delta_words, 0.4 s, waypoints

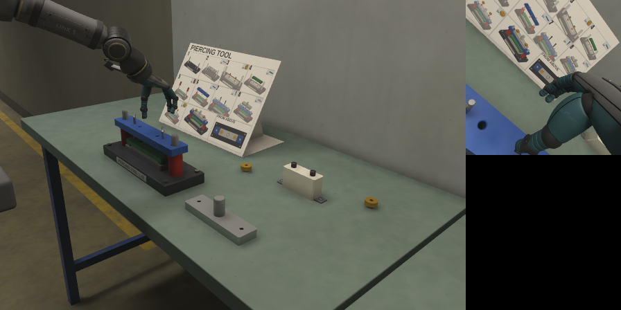R -191 346 1076, 0 100 1, 77 0 64, 67, tips 13 -1 105, 20 79 105, 6 79 106. Base. Camera 500, 1 40 92, 100 -2 0

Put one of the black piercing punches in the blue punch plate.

R right 25 down 3 away 28 tipaway 0 close 1t500501500i500500500m500500500 B500500500
